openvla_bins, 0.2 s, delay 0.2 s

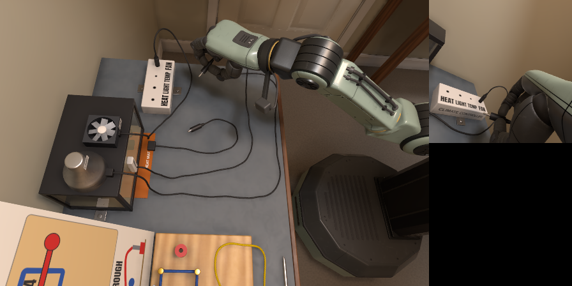R -18 -181 634, -40 9 91, -71 -66 -25, 0, tips 23 42 128, 25 67 131, 8 54 77, -14 52 68. Camera 1423, 8 -42 -90

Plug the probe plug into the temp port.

112 123 124 169 122 98 1 128 128 128 128 128 128 128 128 128 128 128 128
